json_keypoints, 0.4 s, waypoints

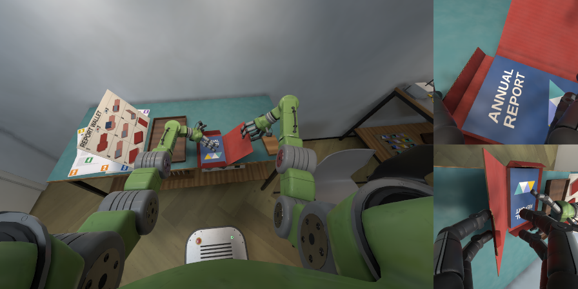R 590 -217 145, -1 61 -79, -1 79 61, 41, tips 19 -28 147, 18 28 147, -18 28 147, -18 -28 147. L 665 -22 52, 16 -79 -59, -94 -30 15, 126, tips 19 100 128, 18 -103 128, -18 -101 129, -18 98 133. Base. Head -5 55. Camera 107 -8 780, 57 -5 -82, -9 -100 0
{"right": {"points": [591.6, -291.0, 240.2, 590.3, -241.3, 126.8, 589.6, -193.4, 164.1], "thumb": [18.8, -28.5, 147.2], "index": [18.4, 28.3, 146.8], "middle": [-18.4, 28.3, 146.8], "ring": [-18.4, -28.3, 147.0]}, "left": {"points": [646.6, 72.9, 123.1, 596.5, -43.7, 62.9, 734.3, -0.2, 41.3], "thumb": [18.6, 99.7, 127.5], "index": [18.4, -102.8, 128.3], "middle": [-18.4, -101.5, 129.1], "ring": [-18.4, 98.5, 132.7]}, "base": [0.0, 0.0, 0.000], "head": [-0.088, 0.959]}

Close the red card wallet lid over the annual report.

{"right": {"points": [591.8, -290.8, 240.1, 590.4, -240.9, 126.9, 589.8, -193.5, 163.8], "thumb": [18.8, -27.5, 146.3], "index": [18.4, 28.2, 146.8], "middle": [-18.4, 28.2, 146.8], "ring": [-18.4, -28.1, 147.0]}, "left": {"points": [647.7, 72.2, 131.3, 597.6, -44.7, 71.6, 735.1, -0.6, 48.8], "thumb": [18.6, 99.9, 127.4], "index": [18.4, -102.8, 128.4], "middle": [-18.4, -103.0, 127.7], "ring": [-18.4, 102.3, 127.9]}, "base": [-0.1, 0.1, 0.000], "head": [-0.090, 0.959]}
